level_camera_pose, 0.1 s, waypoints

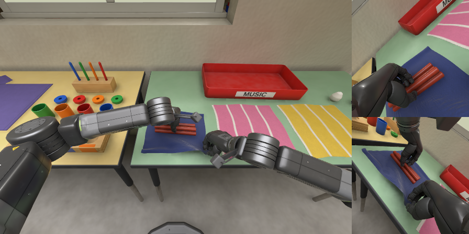R 124 492 270, -12 99 3, -37 -8 93, 0, tips 15 45 122, 21 56 125, 4 55 124, -13 52 122, -27 54 109. L -4 481 382, 3 100 0, -18 0 -98, 21, tips 16 -31 123, 21 -67 125, 4 -66 124, -12 -65 122, -28 -66 109. Base. Head 0 40. Camera 513, 0 74 68, 100 0 0
R531623317488599503463492593000t500500500i500500500m500500500r500500500l500500500 L499620346503600500482500402021t500500500i500500500m500500500r500500500l500500500 B500500500 E500500

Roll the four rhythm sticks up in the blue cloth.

R531623317487599504463492593000t501505498i499495499r500501500l499501500 L499620346503600499483499402022i500501500m500498501 E504500
